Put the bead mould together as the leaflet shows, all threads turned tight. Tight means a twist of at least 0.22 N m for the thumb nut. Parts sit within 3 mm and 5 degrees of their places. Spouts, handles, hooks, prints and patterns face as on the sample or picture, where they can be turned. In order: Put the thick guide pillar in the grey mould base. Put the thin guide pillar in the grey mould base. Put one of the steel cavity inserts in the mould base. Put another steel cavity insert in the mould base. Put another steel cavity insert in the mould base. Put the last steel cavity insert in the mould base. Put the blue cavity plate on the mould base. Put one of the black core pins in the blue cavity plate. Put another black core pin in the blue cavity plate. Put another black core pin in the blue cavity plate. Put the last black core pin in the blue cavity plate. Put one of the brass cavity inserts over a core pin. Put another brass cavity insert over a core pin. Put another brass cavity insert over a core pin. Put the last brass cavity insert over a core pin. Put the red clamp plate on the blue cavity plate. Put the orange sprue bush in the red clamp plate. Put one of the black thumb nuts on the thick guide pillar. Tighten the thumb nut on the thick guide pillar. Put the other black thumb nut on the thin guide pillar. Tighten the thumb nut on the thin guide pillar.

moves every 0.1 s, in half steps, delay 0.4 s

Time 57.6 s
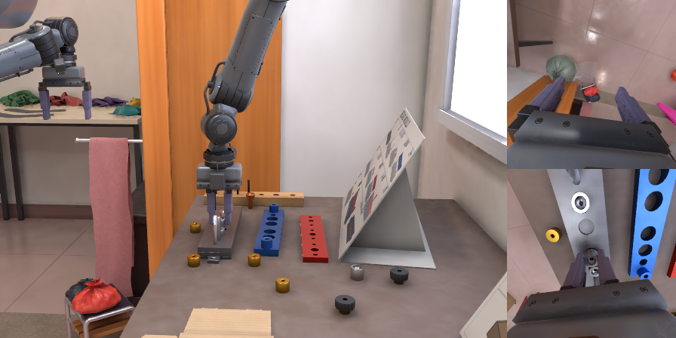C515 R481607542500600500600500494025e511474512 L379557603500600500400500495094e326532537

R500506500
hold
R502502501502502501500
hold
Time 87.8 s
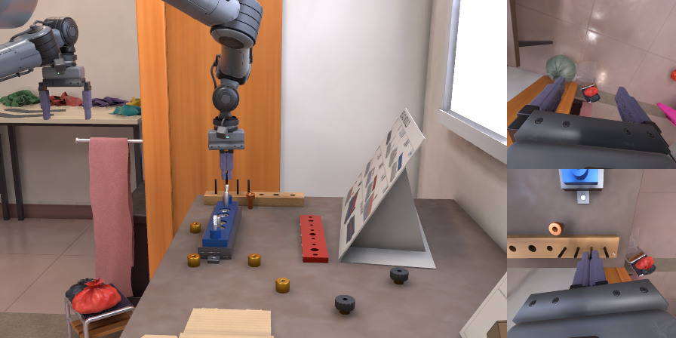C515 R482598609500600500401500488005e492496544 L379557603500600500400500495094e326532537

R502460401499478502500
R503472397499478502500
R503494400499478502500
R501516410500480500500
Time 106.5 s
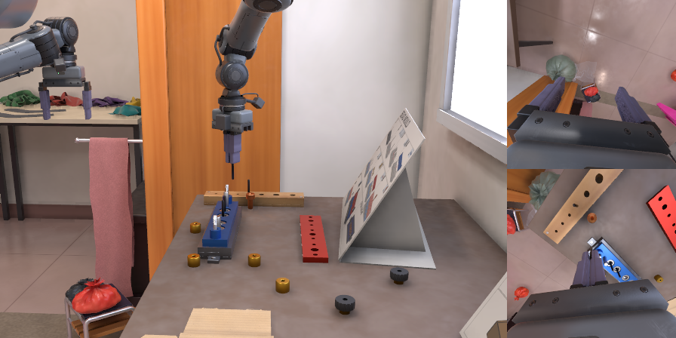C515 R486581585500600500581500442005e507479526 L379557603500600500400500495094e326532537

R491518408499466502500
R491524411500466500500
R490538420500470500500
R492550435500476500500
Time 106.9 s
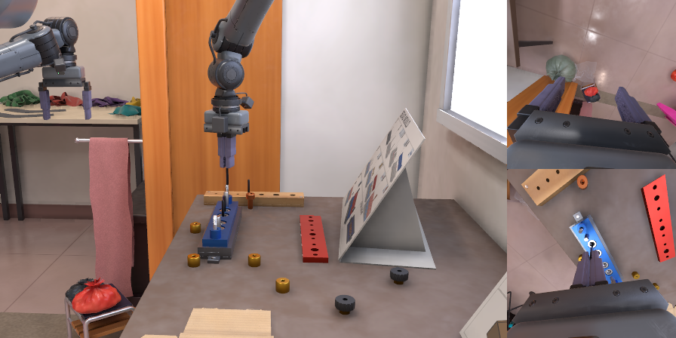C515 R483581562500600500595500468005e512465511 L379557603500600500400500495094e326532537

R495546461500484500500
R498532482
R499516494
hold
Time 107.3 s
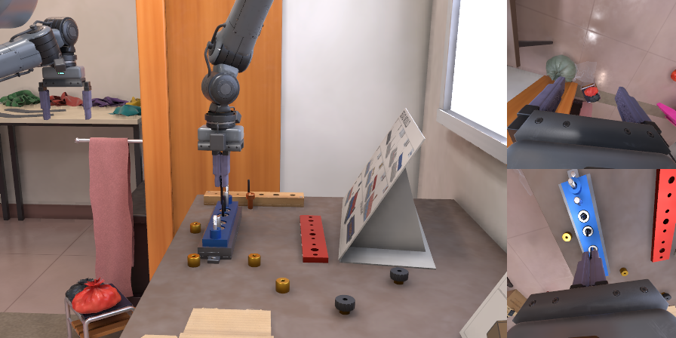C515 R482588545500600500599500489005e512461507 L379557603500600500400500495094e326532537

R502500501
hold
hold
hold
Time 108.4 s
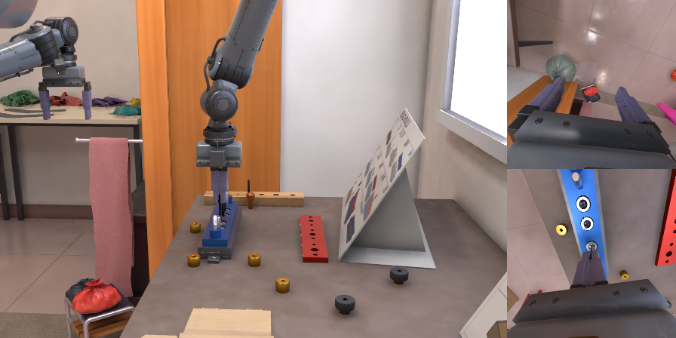C515 R481594542500600500600500494005e512464508 L379557603500600500400500495094e326532537

R500510500
R500512500
R500512500
R500510500
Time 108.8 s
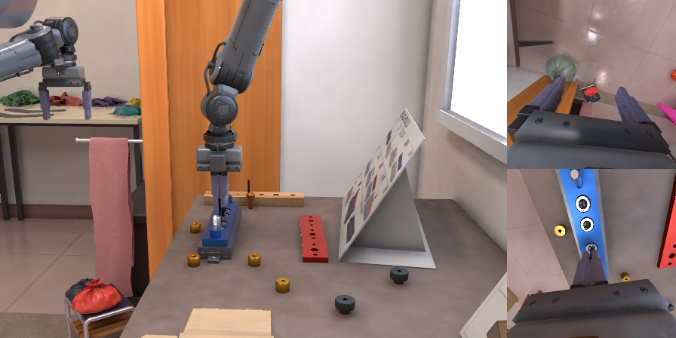C515 R481596542500600500600500494005e512466508 L379557603500600500400500495094e326532537

R500510500
R500510500
R500510500
R500508500
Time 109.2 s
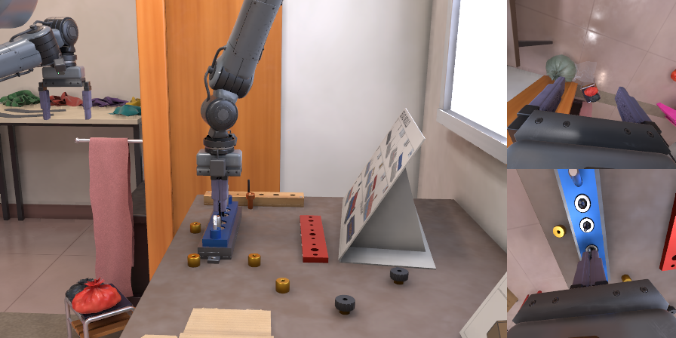C515 R481599542500600500600500494005e512468509 L379557603500600500400500495094e326532537

hold
hold
R500502500500500500515
hold
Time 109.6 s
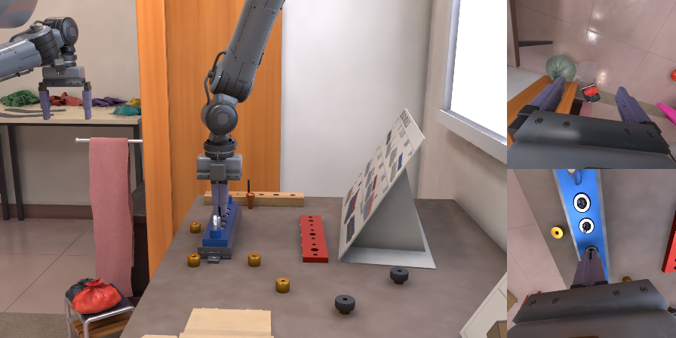C515 R481601542500600500600500494005e512469510 L379557603500600500400500495094e326532537

hold
hold
hold
hold
R500492500
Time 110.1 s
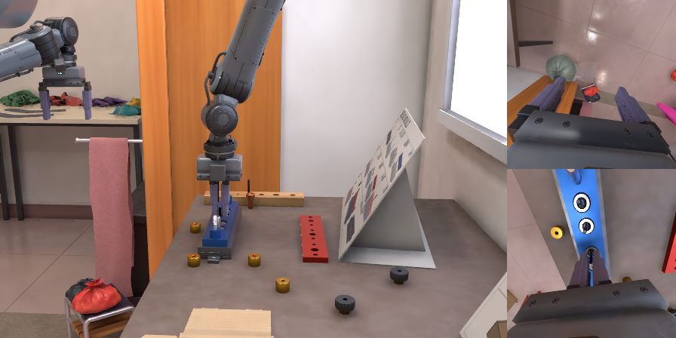C515 R481601542500600500600500494018e512470510 L379557603500600500400500495094e326532537

R500480500
R501470506
R503464514
R508468536
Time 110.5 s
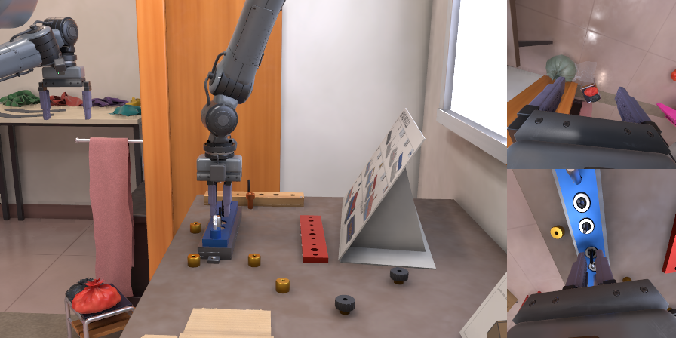C515 R481601542500600500600500494020e512470510 L379557603500600500400500495094e326532537

R515478562
R518488583
R520490594
R521492600
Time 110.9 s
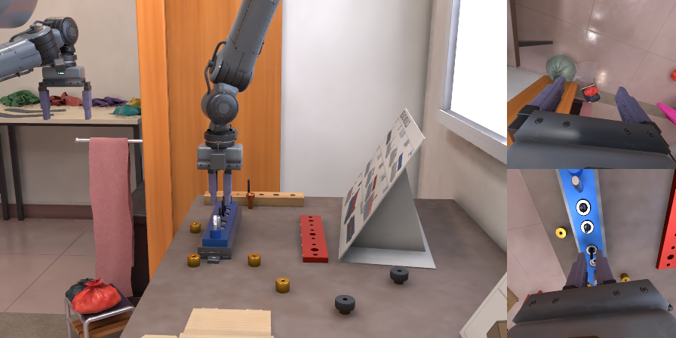C515 R482595544500600500600500494020e512466509 L379557603500600500400500495094e326532537

R523494601
R523498601e481540555
R523500601
R522502602
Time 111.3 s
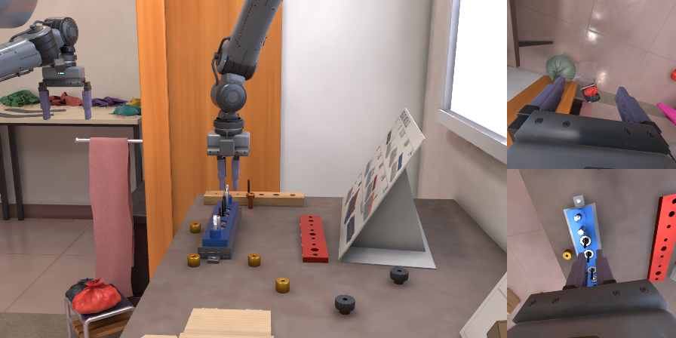C515 R486592563499600500600501494020e511470513 L379557603500600500400500495094e326532537

R522510598499500497500
R520514594
R517516587
R516518567
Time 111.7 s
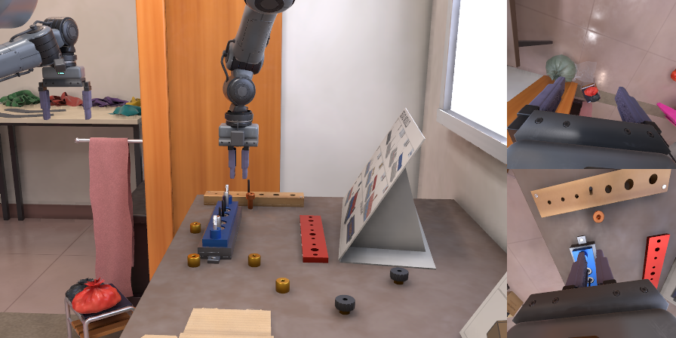C515 R491591585499600500600501494020e507479524 L379557603500600500400500495094e326532537

R511522538
R506518513
hold
hold
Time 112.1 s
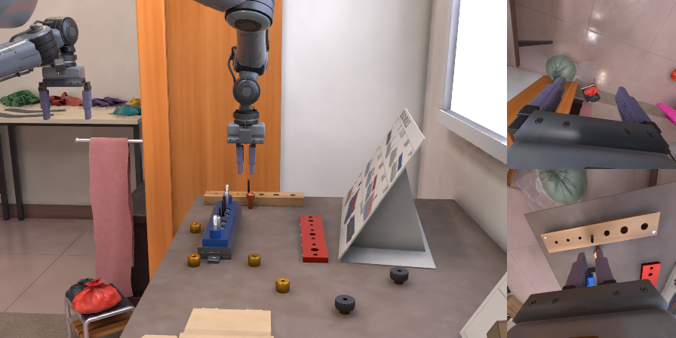C515 R496595607500600500600500494020e496490543 L379557603500600500400500495094e326532537

R502500501
hold
hold
R501506498
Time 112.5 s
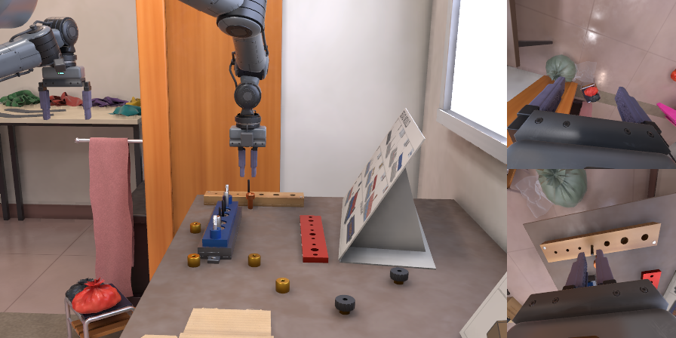C515 R496597609500600500600500494020e494491545 L379557603500600500400500495094e326532537

R503514499
R500522500
R500528500
R500526500
R500516500
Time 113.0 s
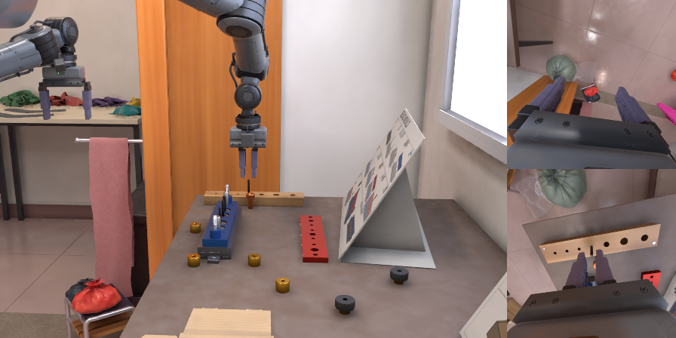C515 R497598609500600500600500494020e494491545 L379557603500600500400500495094e326532537

R500506500
R500502500
R500500500500500500480
hold
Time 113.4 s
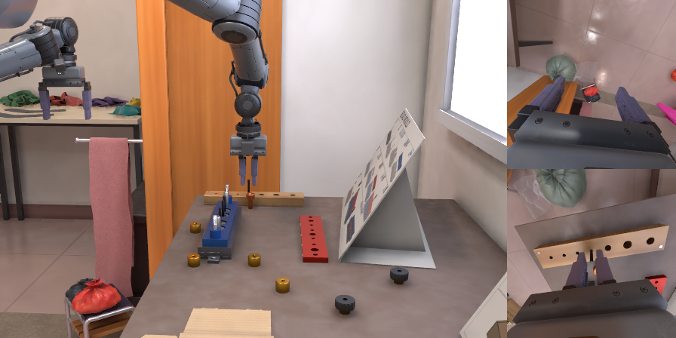C515 R497604609500600500600500494020e491495547 L379557603500600500400500495094e326532537

hold
hold
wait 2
R500498500
R500486500
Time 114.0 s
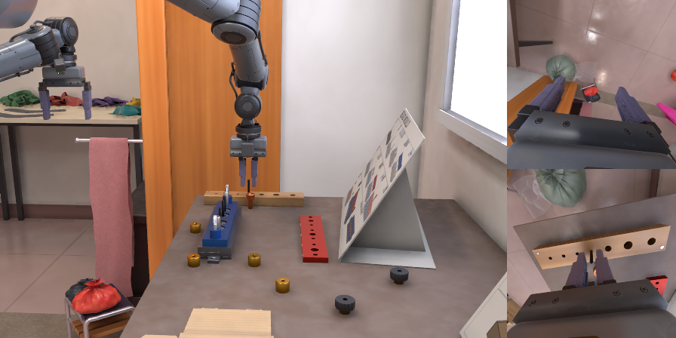C515 R497604609500600500600500494013e491495547 L379557603500600500400500495094e326532537

R500472500
R501454498
R499446490
R493454462
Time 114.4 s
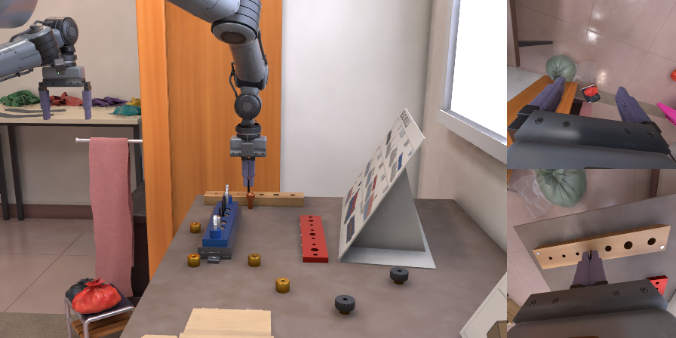C515 R497604609500600500600500494005e491495547 L379557603500600500400500495094e326532537

R488466435
R483472413
R479472403
R479472400
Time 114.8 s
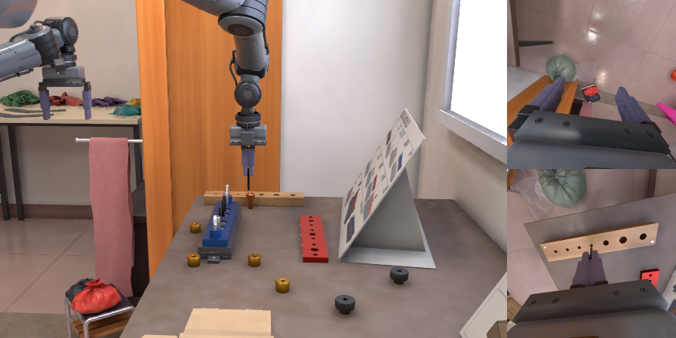C515 R496595608501600500600499494005e495490543 L379557603500600500400500495094e326532537

R480474399
R479480396
R478488395
R478496395
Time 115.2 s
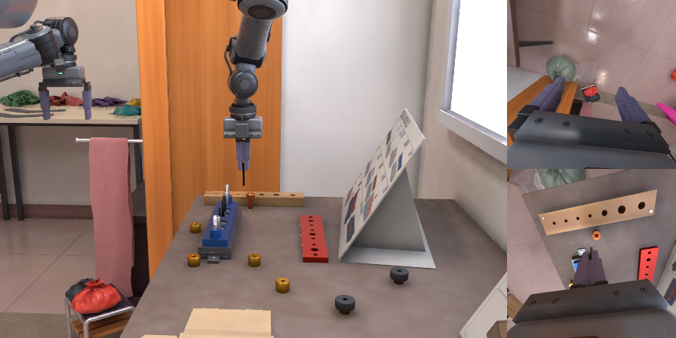C515 R493587590501600500600499494005e506481528 L379557603500600500400500495094e326532537

R479500396
R479500396
R480500399e502454461
R482502410e501462462
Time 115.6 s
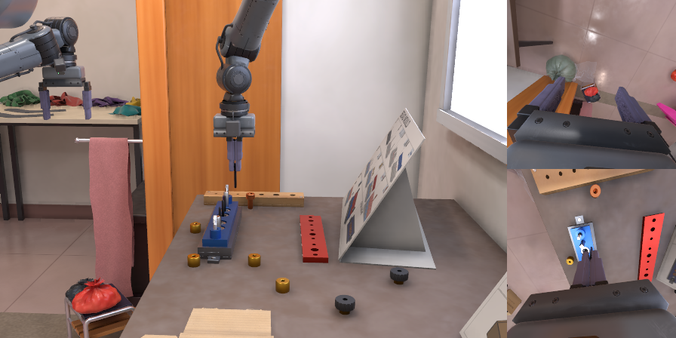C515 R488583567501600500600499494005e511468513 L379557603500600500400500495094e326532537

R485506431
R491528459
R497550479
R498550492
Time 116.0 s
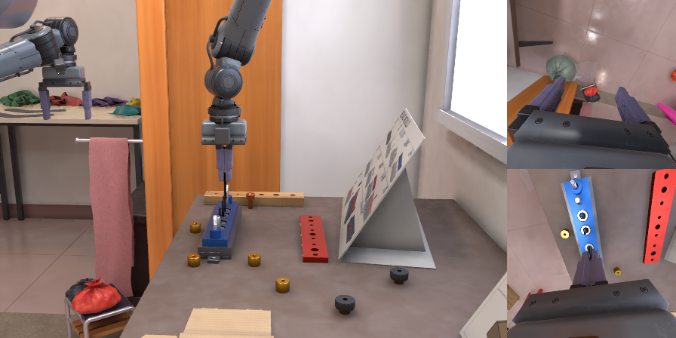C515 R483583544501600500600499494005e512457504 L379557603500600500400500495094e326532537

R498536499
R500518500
R502506501
hold
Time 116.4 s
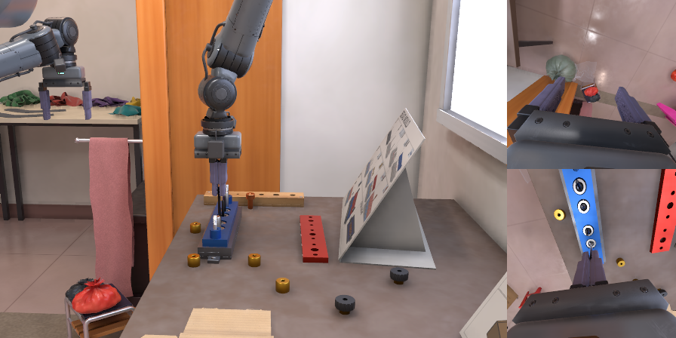C515 R481589533500600500600500494005e512457503 L379557603500600500400500495094e326531537

hold
hold
R500502500
R498504499
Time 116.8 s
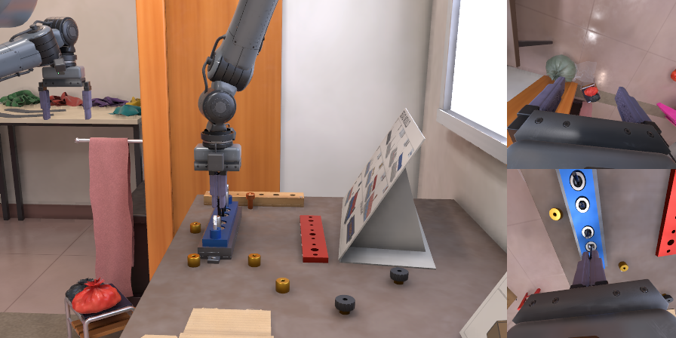C515 R481594533500600500600500494005e512461505 L379557603500600500400500495094e326531537

R498508499
R500510500
R500510500
R500510500
R500510500
R500510500
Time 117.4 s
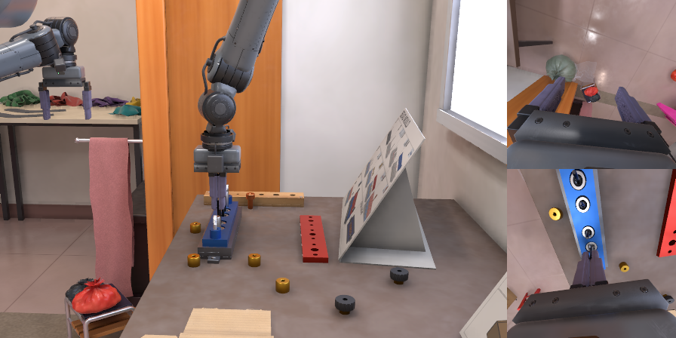C515 R481595533500600500600500494005e512462506 L379557603500600500400500495094e326531537

R500512500
R500512500
R500510500
R500510500
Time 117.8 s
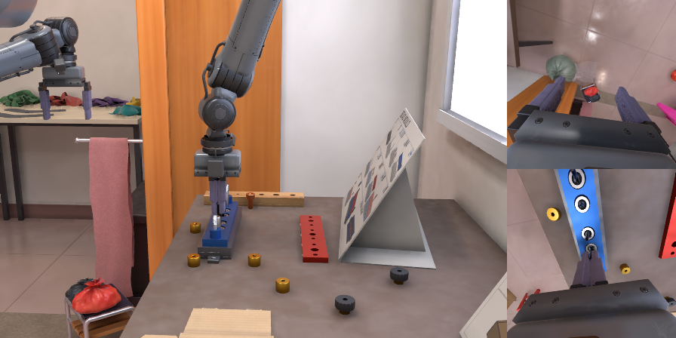C515 R481597533500600500600500494005e512464506 L379557603500600500400500495094e326531537

R500510500
R500510500
hold
R500500500
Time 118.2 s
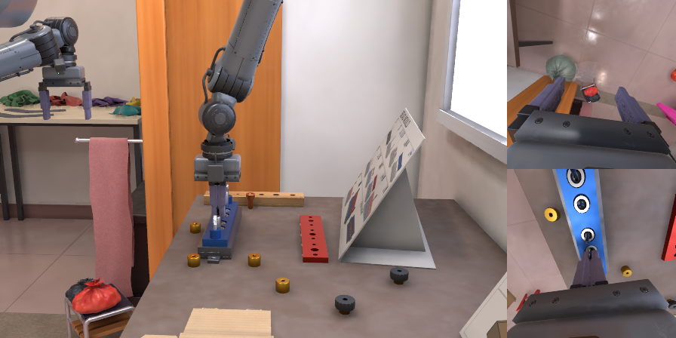C515 R481600533500600500600500494005e512466507 L379557603500600500400500495094e326531537

hold
hold
hold
hold
hold
R500500500500500500515
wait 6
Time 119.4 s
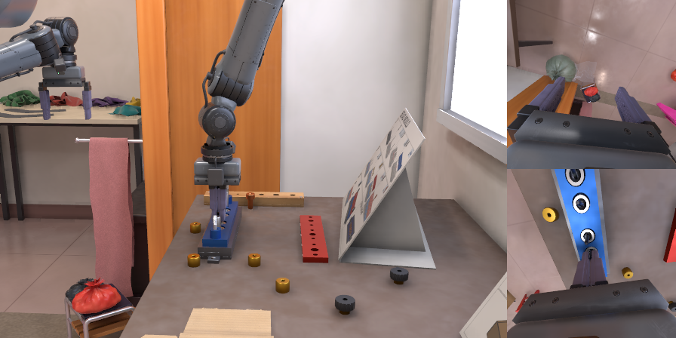C515 R481601533500600500600500494005e512467508 L379557603500600500400500495094e326531537

R500490500
R500478500500502500520
R505466496
R510458488
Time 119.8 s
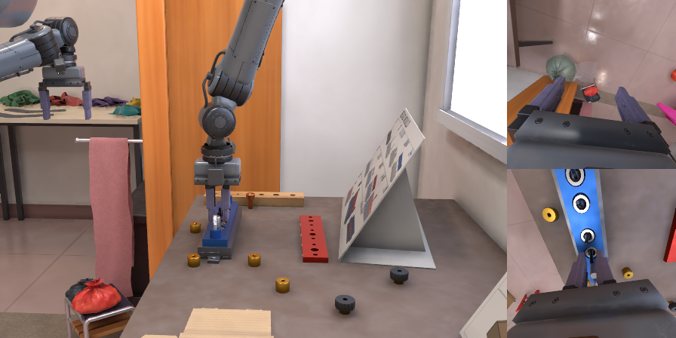C515 R481601533500600500600500494020e512467508 L379557603500600500400500495094e326531537

R525464469
R540476450
R544490443
R542502446
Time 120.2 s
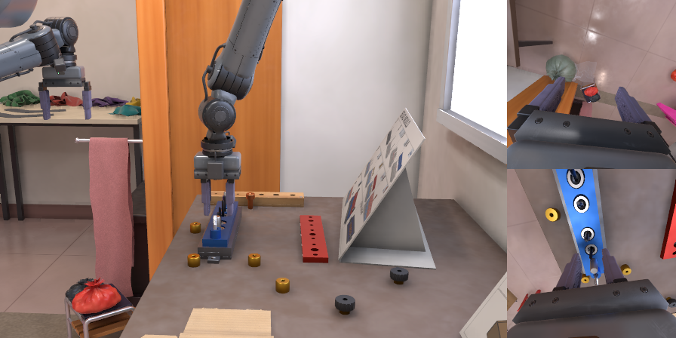C515 R481597533500600500600500493040e512463506 L379557603500600500400500495094e326531537

R539522451
R535544454
R532560454
R533566457
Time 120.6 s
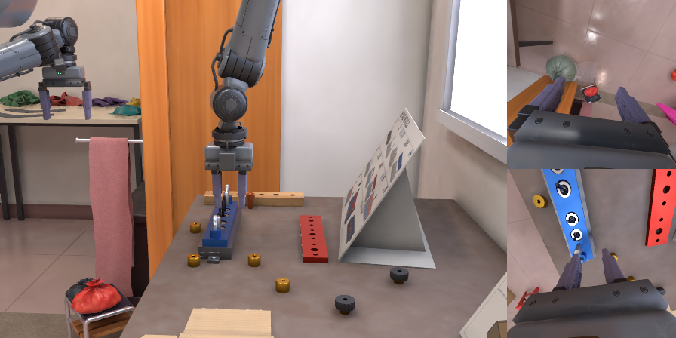C515 R489591523500600500600500493040e512453501 L379557603500600500400500495094e326531537

R525556469
R514540483
R504522493502500501500
hold
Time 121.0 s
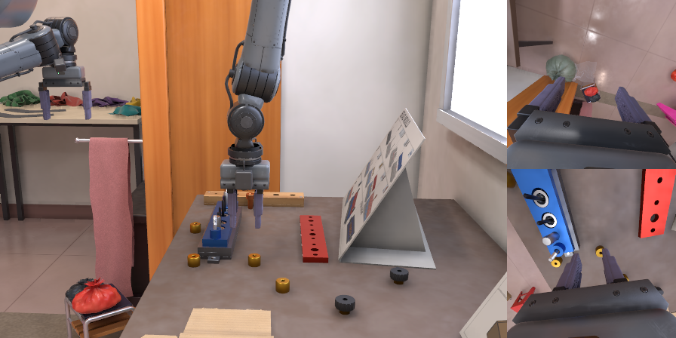C515 R497600513500600500600500493040e512457502 L379557603500600500400500495094e326531537

hold
hold
R501510503
R499520502
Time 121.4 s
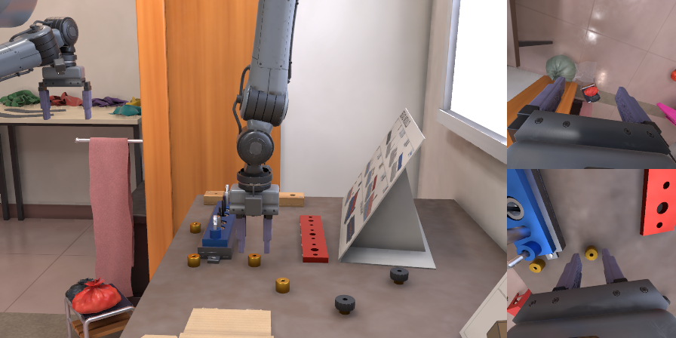C515 R500609508500600500600500493040e512464504 L379557603500600500400500495094e326531537

R497524501
R500522500498500499500
R502512501
hold
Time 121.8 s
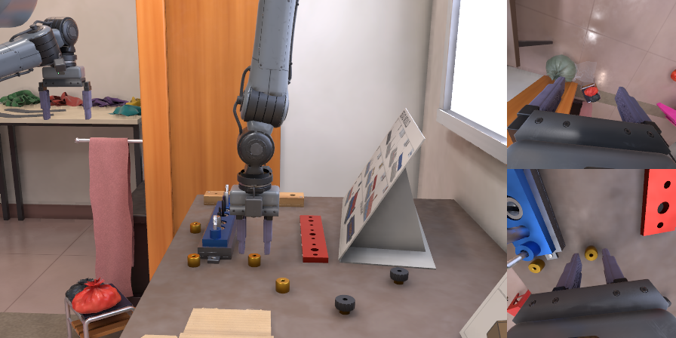C515 R500611508500600501600500493040e512467505 L379557603500600500400500495094e326531537

R500500500
R500500500500498500460
hold
R500500500500500500500
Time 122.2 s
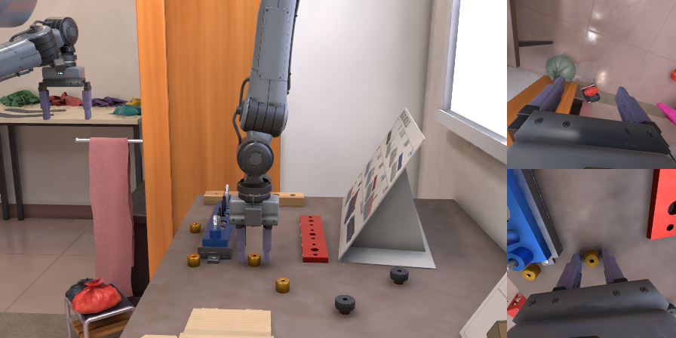C515 R500614508500600500600500493040e512470506 L379557603500600500400500495094e326531537

hold
hold
hold
R500498500
